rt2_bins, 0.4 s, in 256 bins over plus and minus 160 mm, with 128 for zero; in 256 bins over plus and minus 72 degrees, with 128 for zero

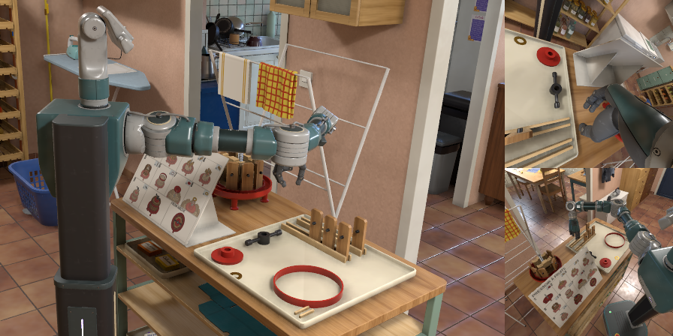R 346 -549 182, 6 -10 -99, 0 100 -10, 30, tips 15 24 124, 24 69 125, 6 70 125, -10 40 66, -21 39 60. Base. Camera -1501 -371 903, 94 -3 -35, -1 -100 5

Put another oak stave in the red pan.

0 85 87 123 126 131 175 176 128 128 128 128 128 128 128 128 128 128 128 128 128 128 128 128 128 128
